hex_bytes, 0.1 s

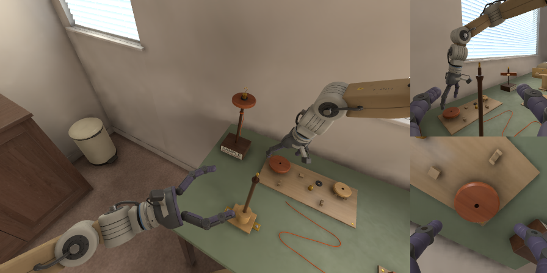R 299 564 447, -2 97 26, -100 0 -7, 97, tips 0 -57 146, 0 56 147. L 31 400 211, 95 -14 29, 29 0 -96, 102, tips 0 60 146, 0 -59 147. Base. Head -12 46. Camera 654, 0 72 69, 100 0 0

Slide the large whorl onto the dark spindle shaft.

8337F48B08008008005468008188088007D9800800800800800800800304800800800800800800800800800800800
